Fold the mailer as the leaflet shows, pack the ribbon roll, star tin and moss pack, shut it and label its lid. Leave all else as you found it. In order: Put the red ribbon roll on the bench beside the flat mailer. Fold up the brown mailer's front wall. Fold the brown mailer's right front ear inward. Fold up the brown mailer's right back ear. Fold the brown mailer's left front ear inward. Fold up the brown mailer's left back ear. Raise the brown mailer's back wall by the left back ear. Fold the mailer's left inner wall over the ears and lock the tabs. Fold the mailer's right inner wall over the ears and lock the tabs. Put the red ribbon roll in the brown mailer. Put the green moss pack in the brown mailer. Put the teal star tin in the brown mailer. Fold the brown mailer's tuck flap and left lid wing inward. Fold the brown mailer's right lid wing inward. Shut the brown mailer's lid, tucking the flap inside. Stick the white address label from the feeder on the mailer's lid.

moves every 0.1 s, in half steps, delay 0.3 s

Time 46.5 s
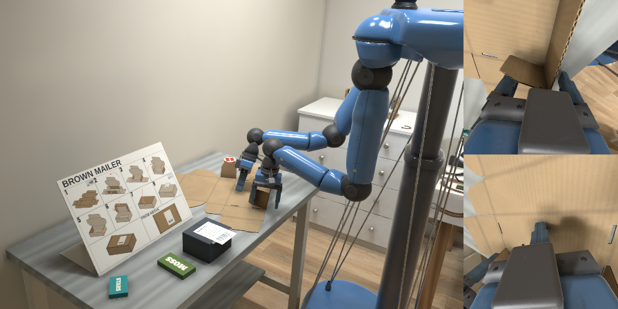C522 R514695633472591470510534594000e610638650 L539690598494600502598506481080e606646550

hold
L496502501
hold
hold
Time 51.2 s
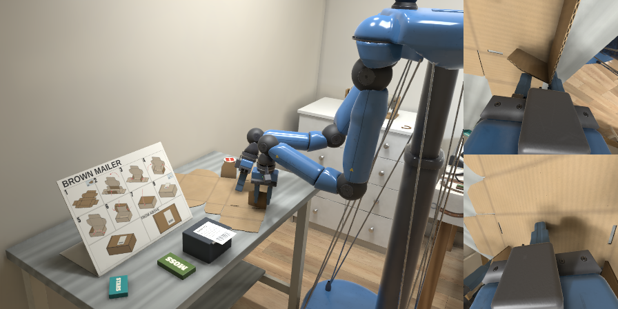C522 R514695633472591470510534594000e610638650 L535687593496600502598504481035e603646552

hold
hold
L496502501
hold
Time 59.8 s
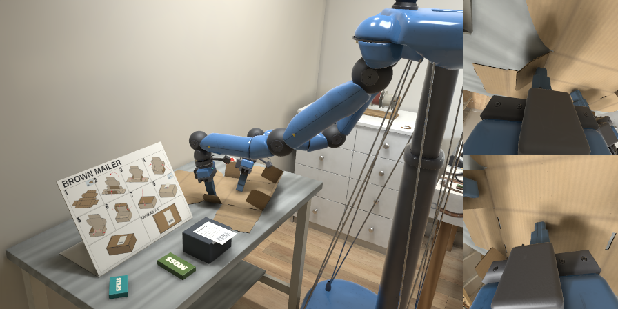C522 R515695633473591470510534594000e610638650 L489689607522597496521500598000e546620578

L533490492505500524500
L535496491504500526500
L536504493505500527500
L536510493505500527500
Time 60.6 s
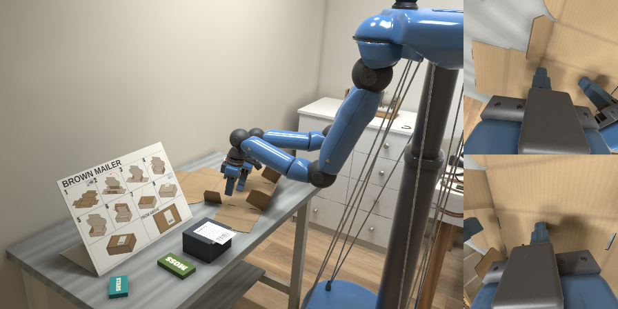C522 R515695633473591470510534594000e610638650 L505685604482598504521500598000e581642564

L510518499501500510500
L500510500500500503500
hold
hold
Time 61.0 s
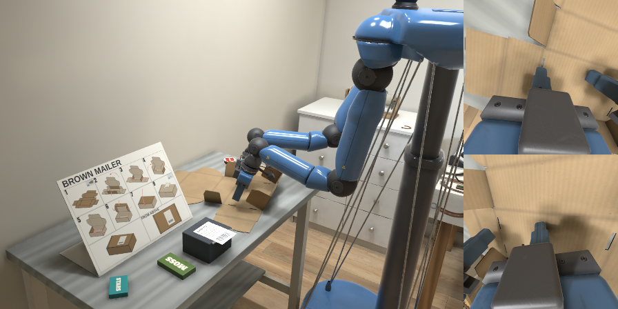C522 R515695633473591470510534594000e610638650 L512689602467594507521500598000e596646557

hold
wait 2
L495504504
hold
hold
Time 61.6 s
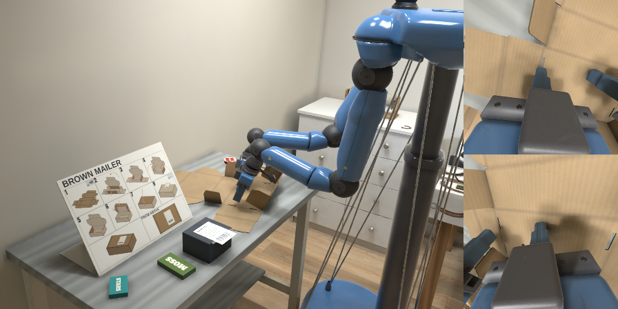C522 R515695633473591470510534594000e610638650 L512689602466594507521500598000e598646556

L493504498
L487500485499504496500
L478496472498508491500
L466492461496512490500
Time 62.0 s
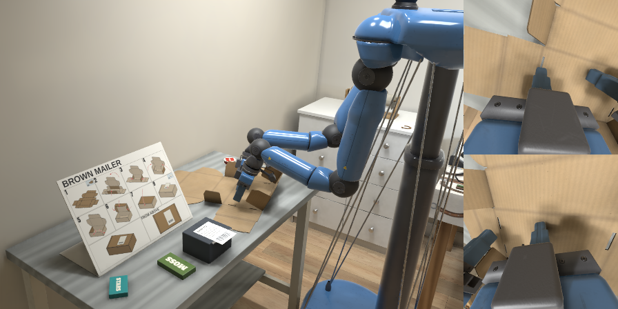C522 R515695633473591470510534594000e610638650 L512689602466594507521500598000e598646556

L459490456498512489500
L443484465498508491500
L428480481
L427482505498496501500
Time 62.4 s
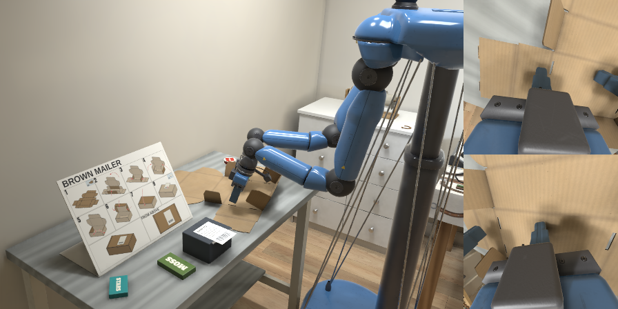C522 R515695633473591470510534594000e610638650 L507687595472596508527500596000e595645556

L437488525501490504500
L458494540503492503500
L478500548503496500500
L496508556506504492500
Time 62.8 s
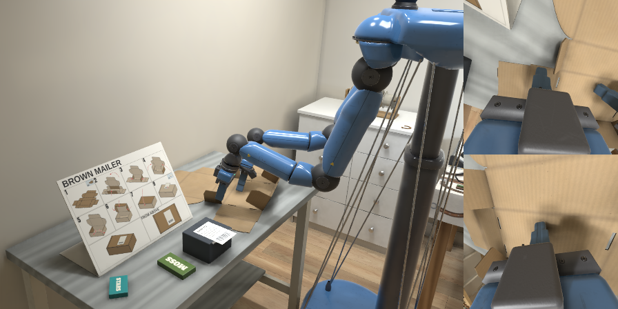C522 R515695633473591470510534594000e610638650 L494683593474596508527500596000e583643560

L507514563512514484500
L508518564519514476500
L510524563522510470500
L510532555522508473500
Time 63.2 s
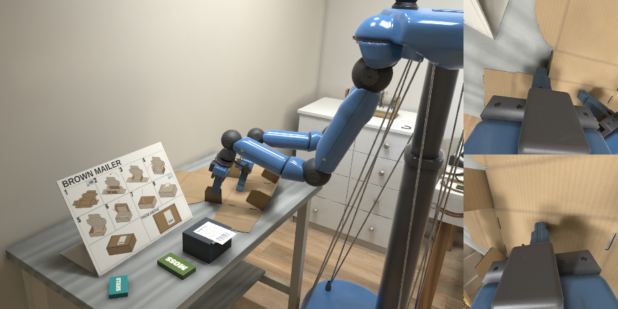C522 R515695633473591470510534594000e610638650 L491683604477597512527495596000e576641564

L510540545520504474500
L506544532517502480500
L501540520511502488500
L498526510505500493500
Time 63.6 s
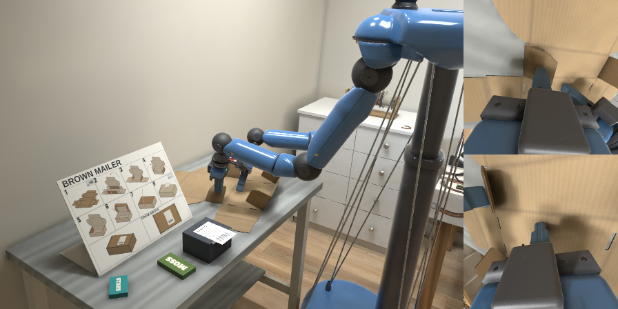C522 R515695633473591470510534594000e610638650 L494688617497596528532475591000e569637568

hold
hold
L494504500
L490482488491500502500
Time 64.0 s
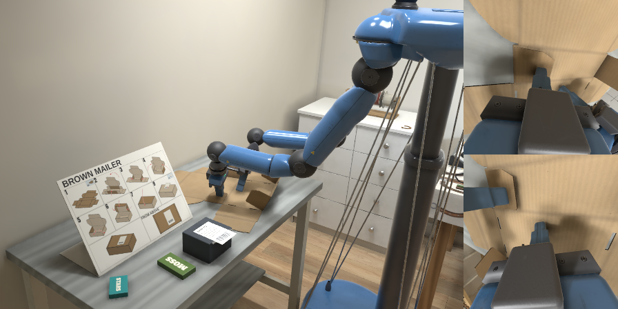C522 R515695633473591470510534594000e610638650 L496694620505594534530466589000e565635569

L485458471483500504500
L479446455478498506500
L480444446477498507500
L482444452481500506500
L487448464489500502500
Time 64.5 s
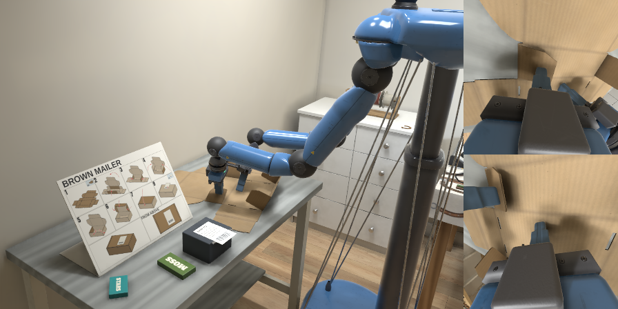C522 R515695633473591470510534593000e610638650 L495689617503596528530472591000e565635569

L490468482
hold
hold
hold
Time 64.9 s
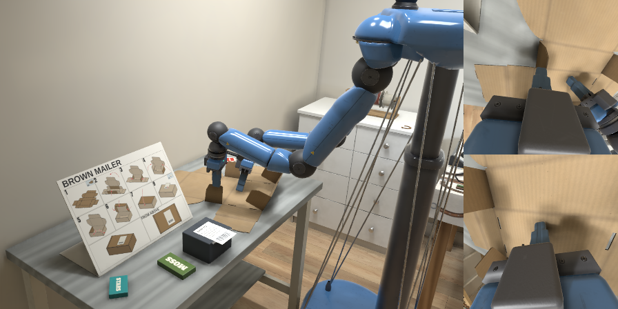C522 R515695633473591470510534594000e610638650 L492676607499599516531485594000e564635568

hold
hold
L496504501500500500534
hold
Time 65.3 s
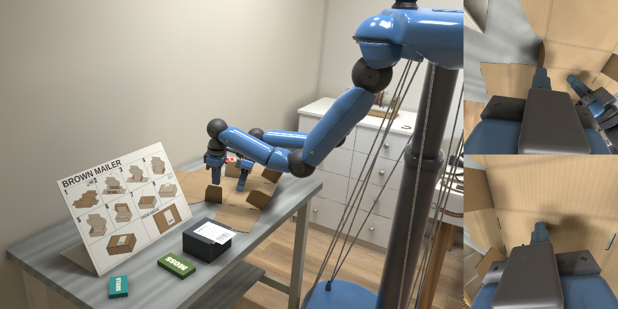C522 R515695633473591470510534594000e610638650 L492674606499599515530486594000e564635568

hold
L493506501
hold
L493504501
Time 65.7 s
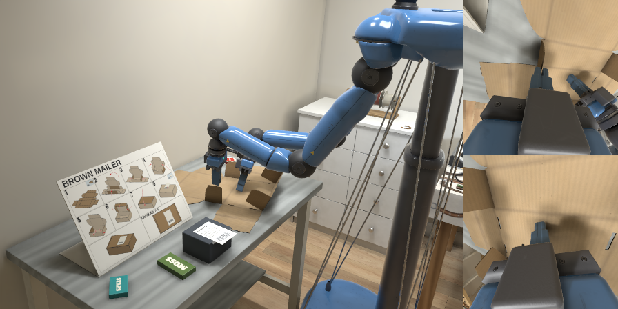C522 R515695633473591470510534594000e610638650 L492674606499599515531486594010e564635568

L490506504495500494500
L481516511483500480500
L475524519474502470500
L475528519474502470500
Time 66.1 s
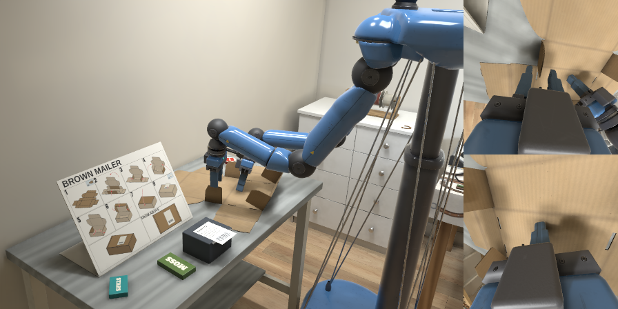C522 R515695633473591470510534594000e610638650 L492674606499599515530486594034e564635568

L479530516478502477500
L487540509485500486500
L493550504495500494500
L494550500
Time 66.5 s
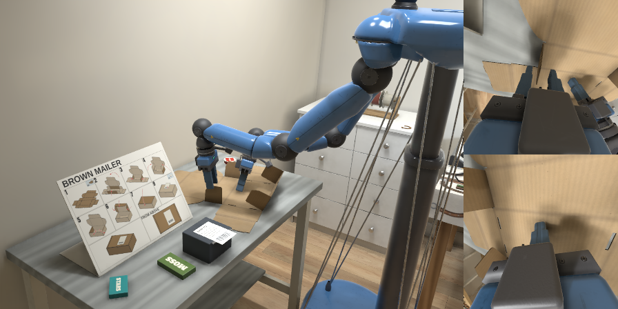C522 R515695633473591470510534593000e610638650 L488679609519598497530497595034e550624576

L494542500
L494526500
L494512502
hold
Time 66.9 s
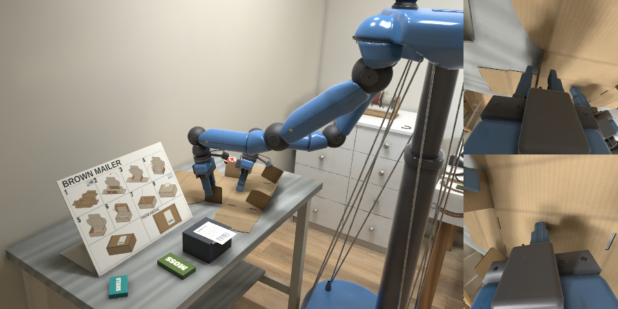C522 R515695633473591470510534594000e610638650 L487688610523597493530500595034e544616580

hold
L496504501499500498466
hold
hold
hold
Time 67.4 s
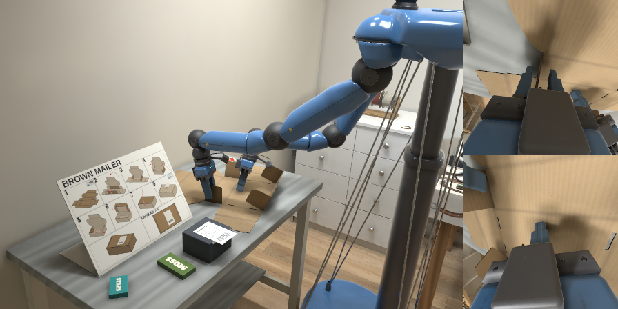C522 R515695633473591470510534594000e610638650 L487690610523597493530500595034e544616581

hold
hold
hold
L501498502504500507500
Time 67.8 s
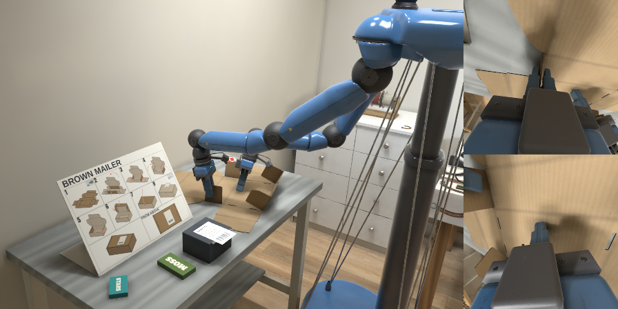C522 R515695633473591470510534594000e610638650 L487690610523597493530500595008e543615581

L511488498506500516500
L522482494507500520500
L535482491507500520500
L540484489507500520500
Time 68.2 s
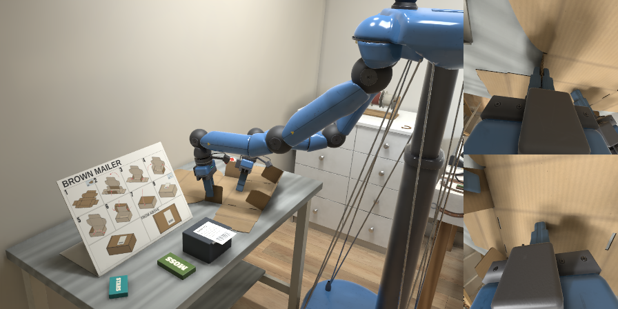C522 R515695633473591470510534593000e610638650 L488689610518598494530500596007e546618580

L545490488507502520500
L545498488507502520500
L545506488507500520500
L545514488507500520500
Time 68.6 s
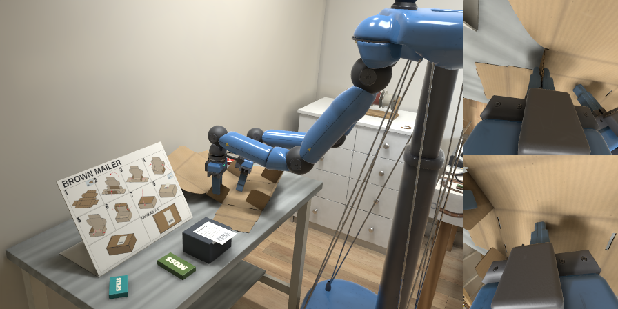C522 R515695633473591470510534593000e610638650 L494685608498600501529500596007e563633572

L545524488507500520500
L540530489506502519500
L533532490505502515500
L523530493504502507500
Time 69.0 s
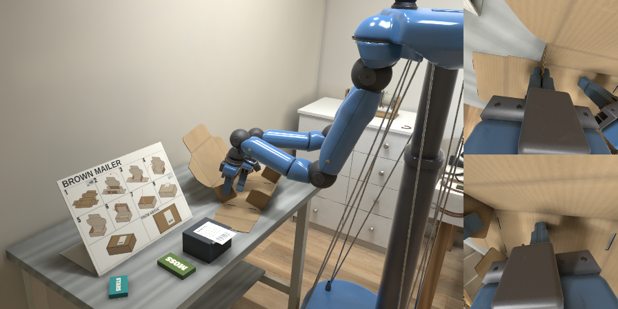C522 R515695633473591470510534593000e610638650 L503685605478597507529500596007e581642564

L513524497501502502500
hold
L503514500
hold
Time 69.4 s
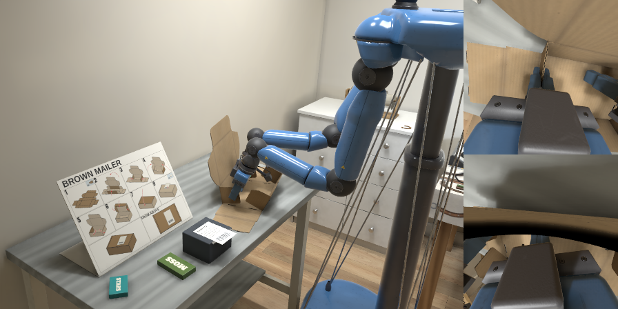C522 R515695633473591470510534594000e610638650 L509688603465593511530500596007e595645557

R497524500500500500536
R497512500 L503514500
R501492504503502500500 L504516499499502496500
R514460522510510499500 L504516499499500498500
R530434538514516501500 L504516499500498500500
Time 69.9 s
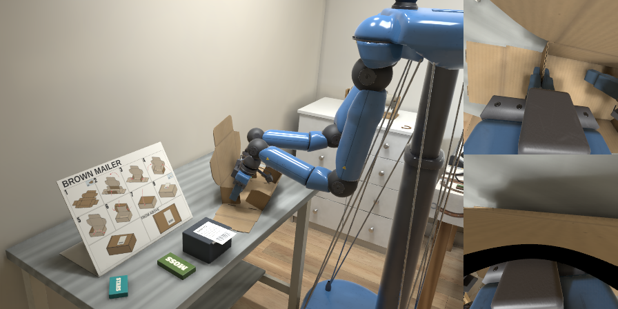C522 R515695633473591470510534593000e610638650 L509688603465593511529500596007e596646556

R540420543520518504500 L504518499500500500500
R550426549524518506500 L504518499500502500500
R561442558529516509500 L503518497500502500500
R569464567532512512500 L506518498500500500500
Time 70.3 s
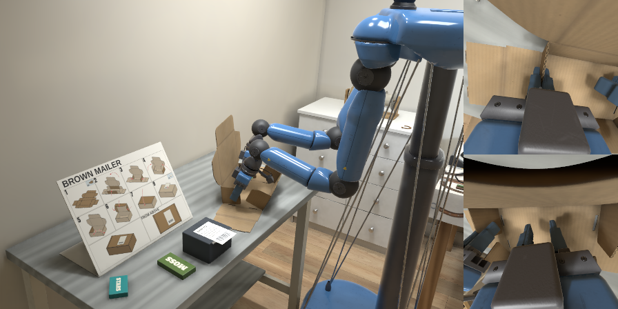C522 R519684638470593479518527595036e615640650 L509689603463592512529500596007e598646555

R570494572533512516500 L504520499500500500500
R561526567529510518500 L504518499500500500500
R537560537516506510500
R512578511507502502500
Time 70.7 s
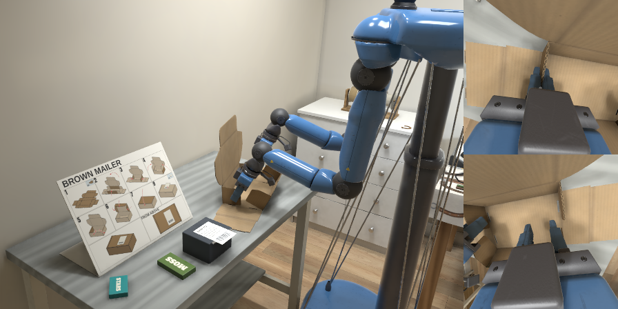C522 R533674651461592503527509596036e629644650 L510689603459590513530499596007e601646554

R498574501
R491556502
R477532507
R467516510
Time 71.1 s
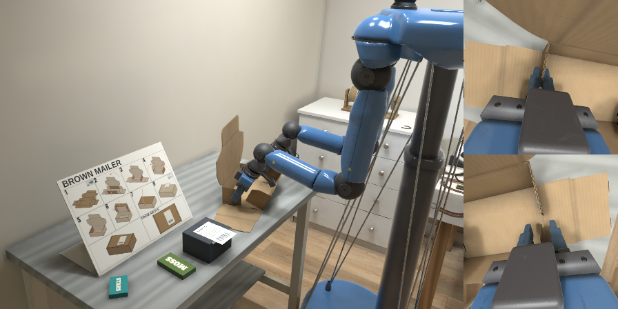C522 R540687657455588514530500595036e645646650 L510690603458590514529499596007e602646553

R465514512
R471516509
R484518506
R496518501
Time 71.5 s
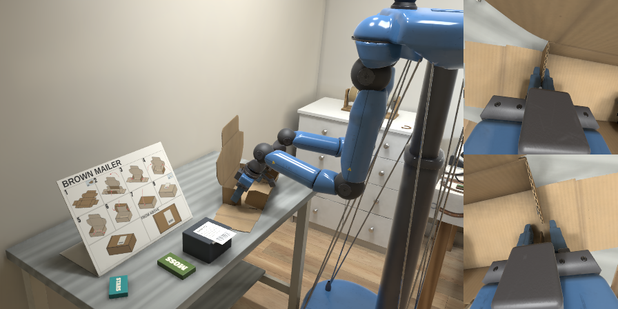C522 R535693659455588514530500595036e642646650 L510690603458590514530499596007e602646553

R503518500
R503518500
hold
hold
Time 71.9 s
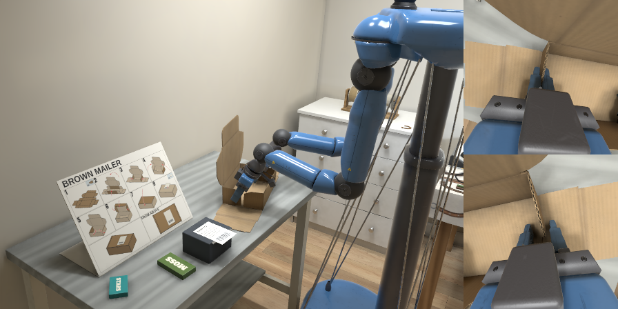C522 R532694660456589514530500596036e637645650 L510690603458590514530499596007e602646553

R503516500500500503464
hold
hold
hold
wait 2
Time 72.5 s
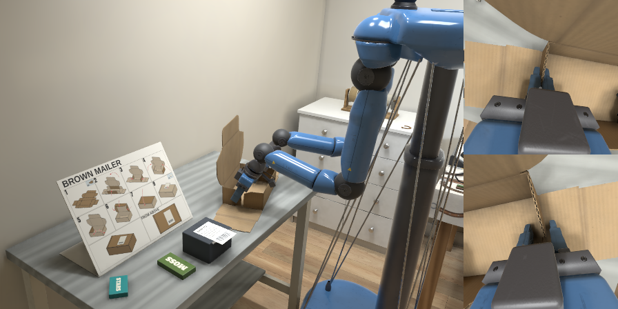C522 R532694660456589513530500595032e637645650 L510690603458590514530499596007e602646553

hold
hold
L497502500500500500500
hold
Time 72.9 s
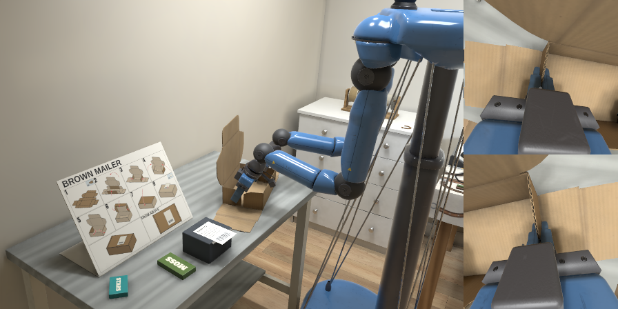C522 R532694660456589513529501596006e637646651 L510690603458590514530499596007e602646553

hold
hold
L498500501
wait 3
L498500501500500500516
hold
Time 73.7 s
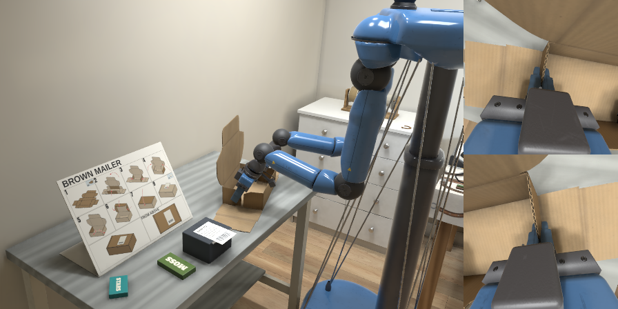C522 R532694660456589512529501596006e637646651 L510690603458590513529500596007e602646553

hold
hold
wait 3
L507486496499500496500
L518466493498500494500
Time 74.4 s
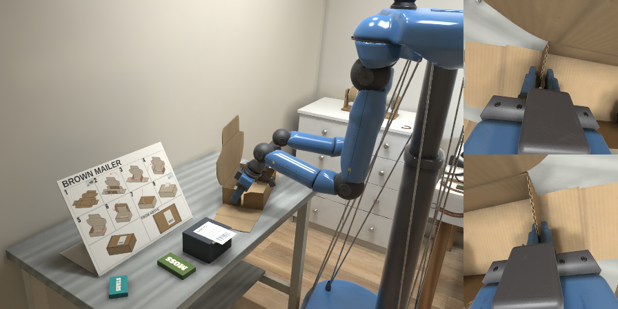C522 R532694660456589512529501596006e637646651 L510690603458590513529500596023e602646553

L521444487499500496500
L520428480499500493500
L506434455499502477500
L487452427500502460500
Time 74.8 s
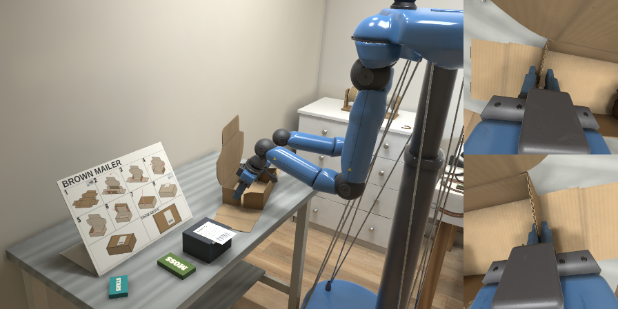C522 R532694660456589512529501596006e637646651 L513684602460591513530500596023e602646553

L475478408499502459500
R504518499 L472502400495504464500
L473530405492506472500
L473554414489506481500
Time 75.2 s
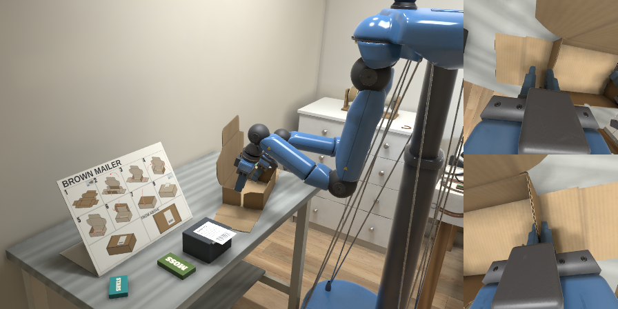C522 R532694660456589512530501596006e637646651 L513671590478597513530494595023e596646555

L475566419487506488500
L474566422486506493500
L477560430488506495500
L480550443490506495500
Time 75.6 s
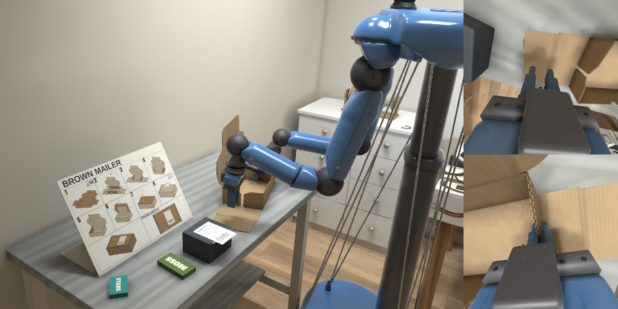C522 R532694660456589512529501596006e637646651 L507679570497600508533494594023e585644554

L488530465495504497500
hold
L499502498
hold
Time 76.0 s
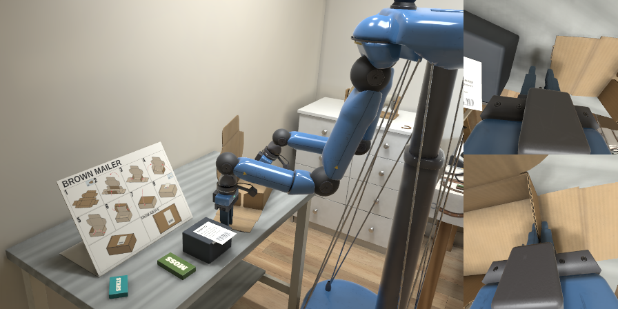C522 R532694660456589512529501596006e637646651 L503691556502600501537499593023e581643552

hold
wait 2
L501498502
hold
hold
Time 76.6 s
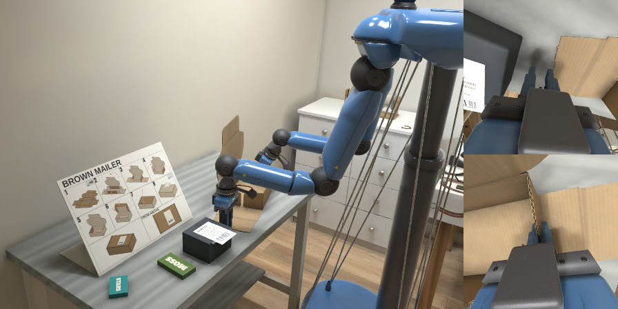C522 R532694660456589512529501596006e637646651 L503692555501600500537499593023e581643552

L500500500
hold
L500502500
L500512503
L498520504
L500526506
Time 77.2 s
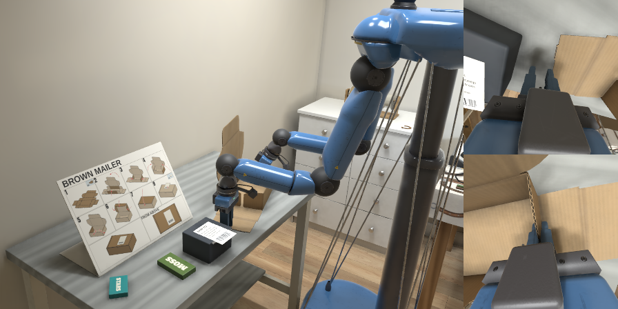C522 R532694660456589512529501596006e637646651 L503691555501600500537499593023e581643552

L501526507
L503518516
L504506523500500503500
L504502520505500515500
